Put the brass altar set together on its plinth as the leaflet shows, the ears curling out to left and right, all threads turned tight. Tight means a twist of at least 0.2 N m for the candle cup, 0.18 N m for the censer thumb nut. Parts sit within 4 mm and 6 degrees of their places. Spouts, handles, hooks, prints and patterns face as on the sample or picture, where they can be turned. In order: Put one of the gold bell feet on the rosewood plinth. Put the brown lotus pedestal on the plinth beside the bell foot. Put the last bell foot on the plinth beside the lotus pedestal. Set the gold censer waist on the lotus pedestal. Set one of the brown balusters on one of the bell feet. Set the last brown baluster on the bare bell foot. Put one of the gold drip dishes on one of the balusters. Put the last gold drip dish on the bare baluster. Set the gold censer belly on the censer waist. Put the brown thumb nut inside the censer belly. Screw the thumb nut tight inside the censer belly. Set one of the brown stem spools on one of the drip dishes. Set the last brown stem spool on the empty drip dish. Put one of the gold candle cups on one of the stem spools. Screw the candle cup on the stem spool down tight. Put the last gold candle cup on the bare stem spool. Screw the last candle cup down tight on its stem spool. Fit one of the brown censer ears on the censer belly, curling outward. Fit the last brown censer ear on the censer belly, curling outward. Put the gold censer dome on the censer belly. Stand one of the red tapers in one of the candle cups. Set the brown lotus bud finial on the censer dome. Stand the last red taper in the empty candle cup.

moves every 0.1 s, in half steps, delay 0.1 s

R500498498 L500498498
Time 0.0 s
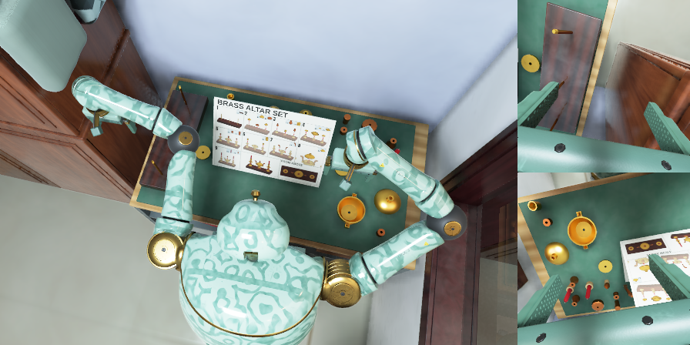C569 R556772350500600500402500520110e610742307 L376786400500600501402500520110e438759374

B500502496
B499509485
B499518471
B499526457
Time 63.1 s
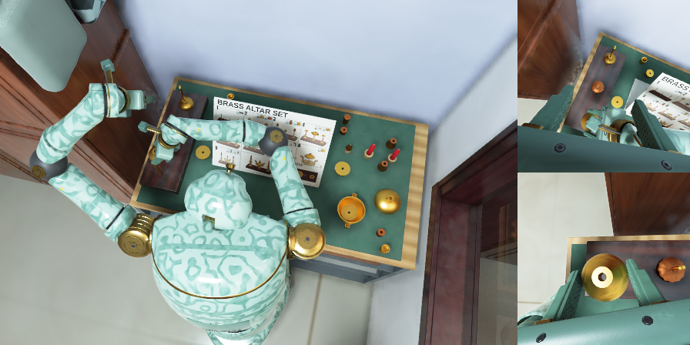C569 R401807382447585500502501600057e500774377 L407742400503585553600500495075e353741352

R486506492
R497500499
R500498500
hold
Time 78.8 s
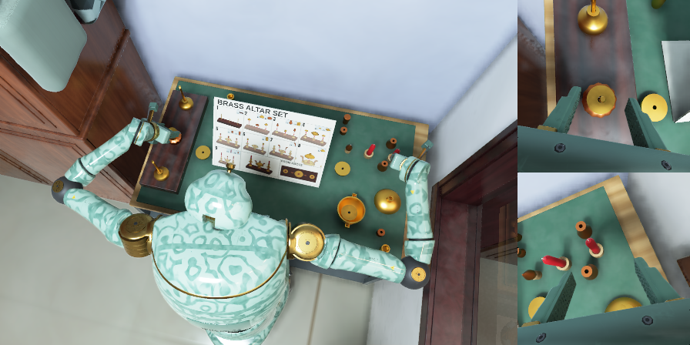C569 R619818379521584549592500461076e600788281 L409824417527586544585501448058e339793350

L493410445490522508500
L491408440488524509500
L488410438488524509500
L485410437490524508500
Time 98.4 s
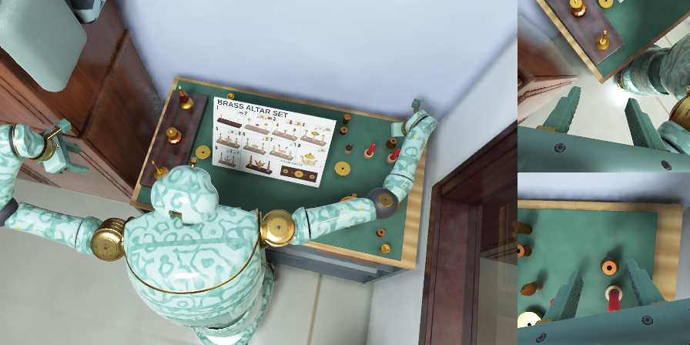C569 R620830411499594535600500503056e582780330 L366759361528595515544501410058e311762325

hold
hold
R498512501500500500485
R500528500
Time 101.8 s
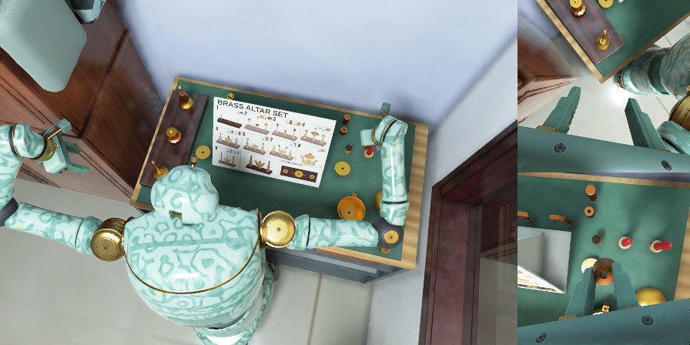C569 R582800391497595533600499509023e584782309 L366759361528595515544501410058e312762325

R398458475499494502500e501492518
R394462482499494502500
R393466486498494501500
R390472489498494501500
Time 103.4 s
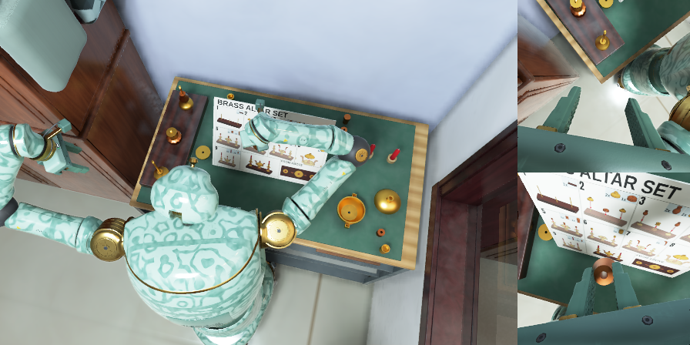C569 R486785386493595530597500525023e557761369 L366759361528595515544501410058e312762325

R388510498501494502500
R386512499501494502500
R385514497501494502500
R387516494
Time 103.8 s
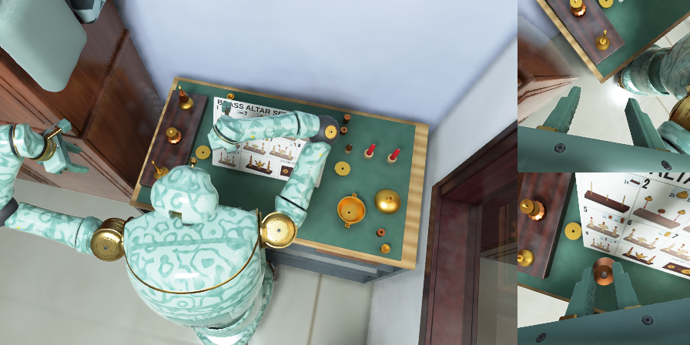C569 R465787386491595531596500528023e540758380 L366759361528595515544501410058e312761325

R389518494501496502500
R389518494502494501500
R389520494502494501500e391508518
R388522492501496502500
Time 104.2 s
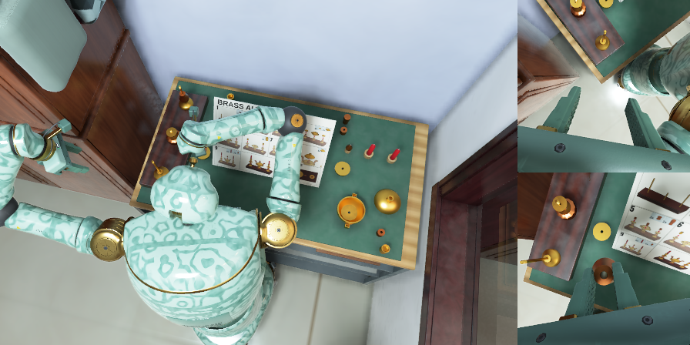C569 R441791385490594531595499531023e517757387 L366759361528595515544501410058e312761325

R388522492501496502500
R390520491501494502500
R392522489502494501500
R398522489502496501500
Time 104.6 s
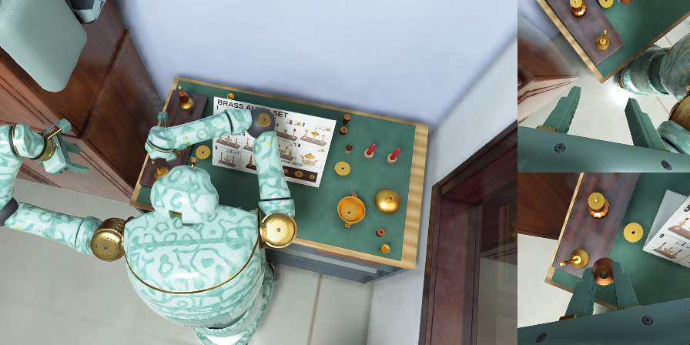C569 R415797383489594531594499534023e489759386 L366759361528595515544501410058e312762325

R409518491501496502500
R432514493501496502500
R455510495
R478504495
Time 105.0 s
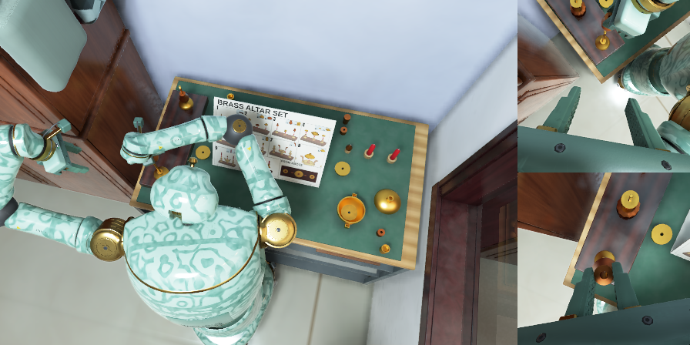C569 R400800382488594532593500536023e476760382 L366759361528595515544501410058e312762325

hold
hold
hold
hold
R500506500
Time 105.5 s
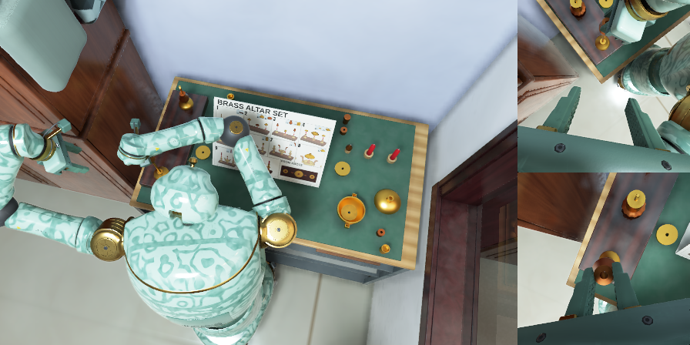C569 R399800382488594532593500536023e475761382 L366759361528595515544501410058e312762325

R502516499e502520506
R502518499
R500516500
R499524498e503510503
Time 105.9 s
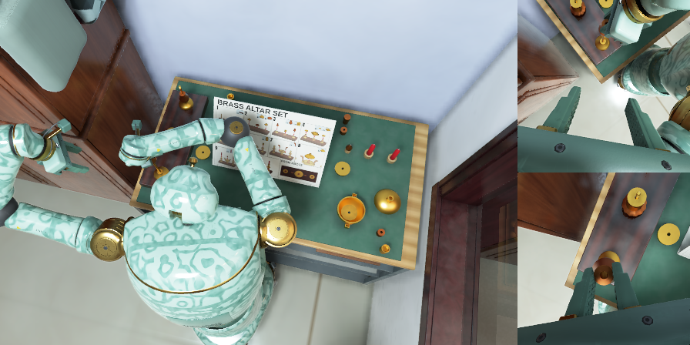C569 R399803382488594532593500536023e475764383 L366759361528595515544501410058e311762325

R501534498e503508503
R501548498e503518505
R499560498
R499566498
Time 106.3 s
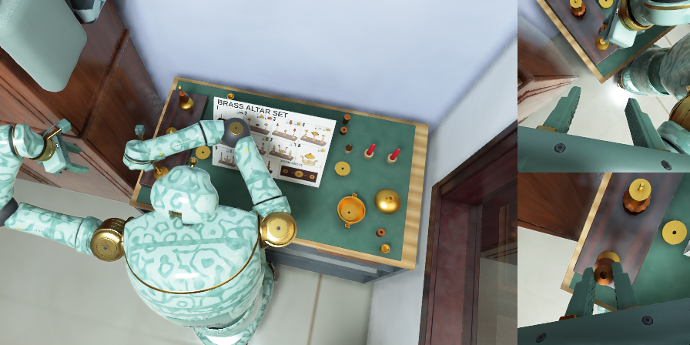C569 R399813382488594532593500536023e475766384 L366759361528595515544501410058e311762325

R502564499
R502552499
R499538498
R499524498
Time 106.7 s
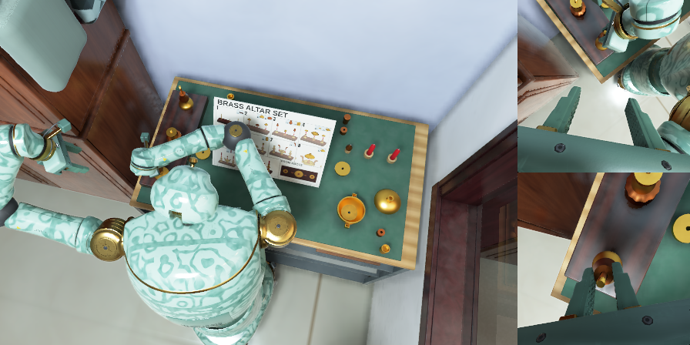C569 R399826382488594532593500536023e476775385 L366759361528595515544501410058e311762325

R501514498
R502506499
hold
hold
hold
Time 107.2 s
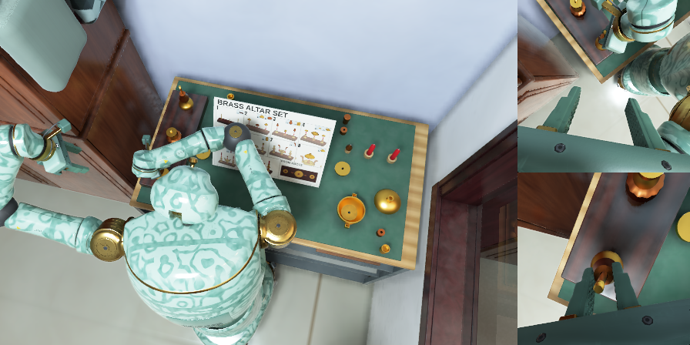C569 R399829382488594532593500536023e475777385 L366759361528595515544501410058e311762325

hold
R499500498500498500518
hold
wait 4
R500482500500500500535
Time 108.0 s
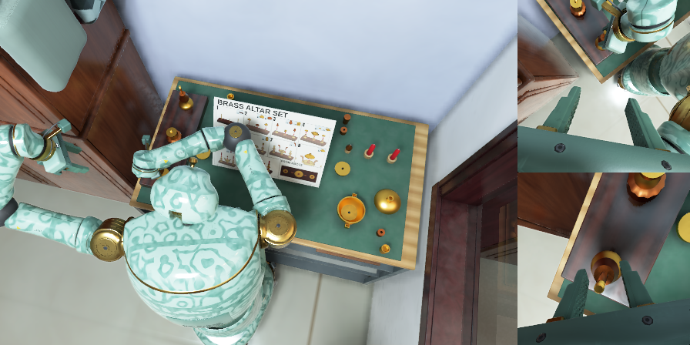C569 R399829382487594532593500537041e475778385 L366759361528595515544501410058e311762325

R502462499
R508438498
R517420495
R542418493495500497500
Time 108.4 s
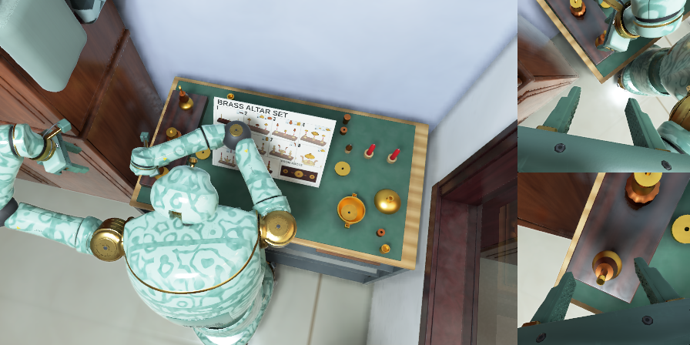C569 R399821382487594532593500537076e476773385 L366759361528595515544501410058e311762325

R566424493493498496500
R585442494491496496500e574472516
R598458497491498496500e585488517
R606472501491498496500
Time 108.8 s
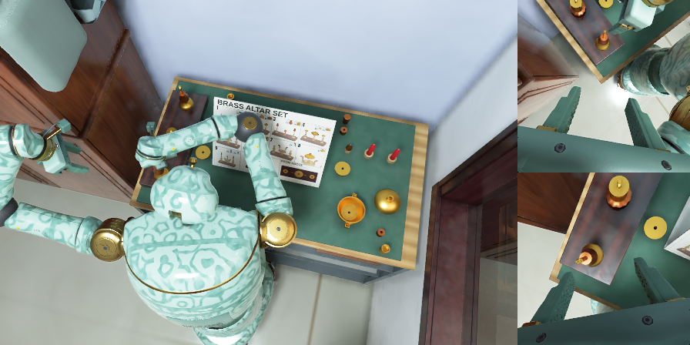C569 R415804380488596526592500539076e492763388 L366759360528595515544501410058e311762325

R609478505490498494500
R611482506492498494500
R611486506493498496500
R609488507493498496500
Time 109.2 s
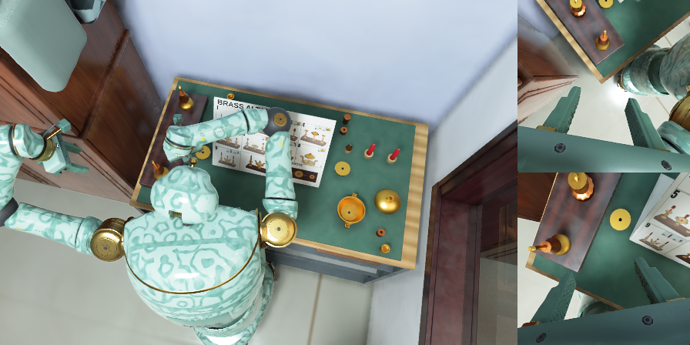C569 R438799382490597521592500540076e515762388 L366759361528595515544501410058e311762325

R609490507493500496500
R609490507493500496500
R611492506495500495500
R611494506495500497500
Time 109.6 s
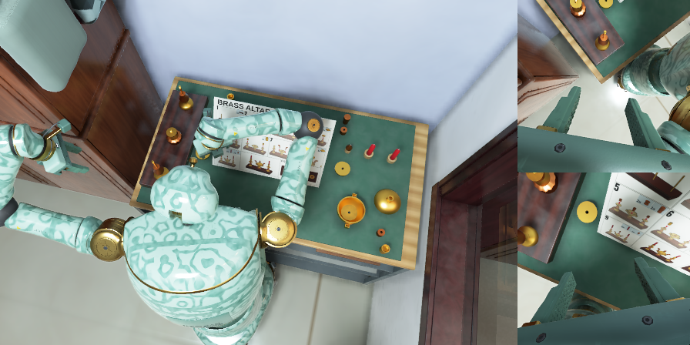C569 R461797383492598516591501541076e538762382 L366759361528595515544501410058e311762325

R611494504495500497500
R612496502
R612498500497500497500
R611502498
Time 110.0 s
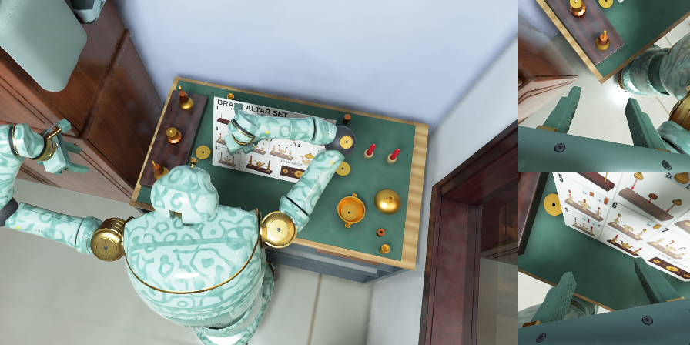C569 R482796385493599514591501541076e555764371 L366759361528595515544501410058e311762325

R611504498
R611506496502500499500
R610510492
R609514488504500499500
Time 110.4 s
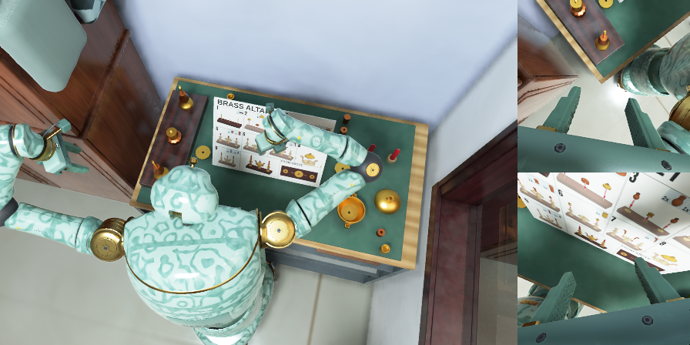C569 R506796384493599514591501542076e573768351 L366759361528595515544501410058e311762325

R609518488504500501500
R606524487506502500500
R603530484509502502500
R601536482509502504500
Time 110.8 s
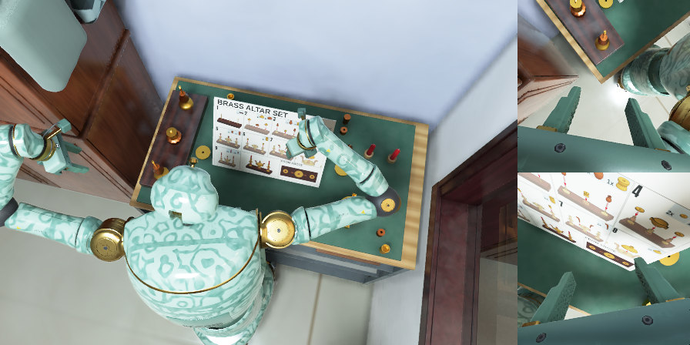C569 R529800382491598518591501541076e583776328 L366759361528595515544501410058e311762325

R601542482511502503500
R597548485513502503500
R592554487516504504500e485536401
R583564493516504506500
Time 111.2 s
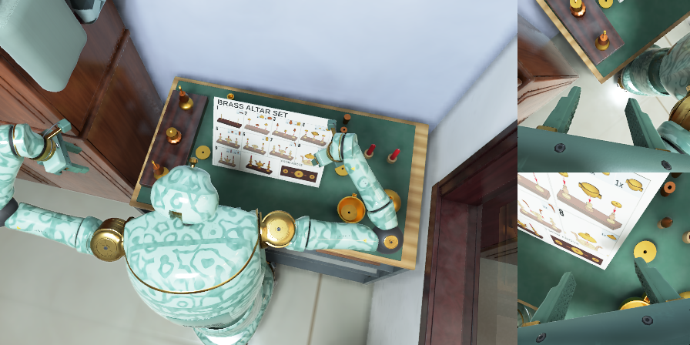C569 R550809379488596526591500540076e583783302 L366759360528595515544501410058e311762325

R575574501518504506500
R563584513518504506500
R547588523519506508500e486538469
R531586531518506506500e490538486
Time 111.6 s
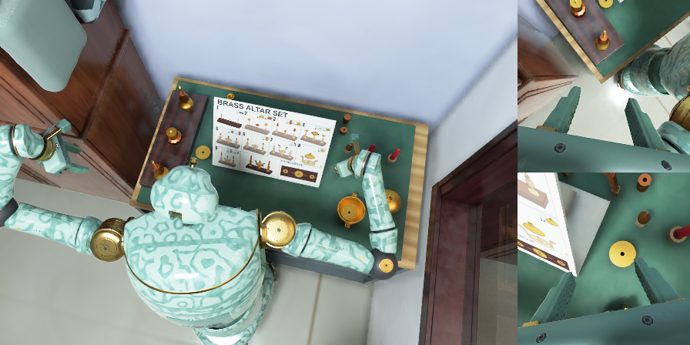C569 R568827380483590540593500537076e579793286 L366759360528595515544501410058e311762325

R517578533516506504500e493532498 Le502502506
R508558529513504503500
R501536520509502502500
R498518509
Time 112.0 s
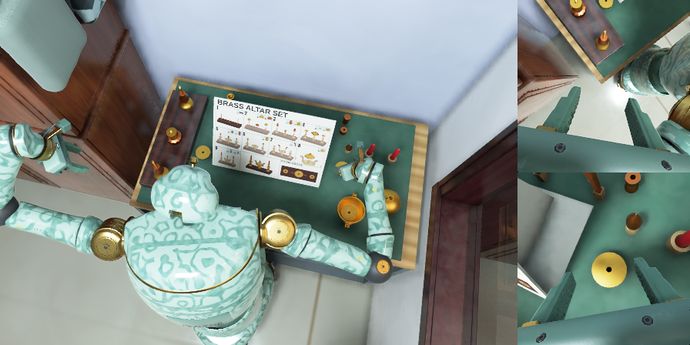C569 R571842386482585550594500534076e578798287 L366759361528595515544501410058e312762326

R499506502
hold
hold
R500516500
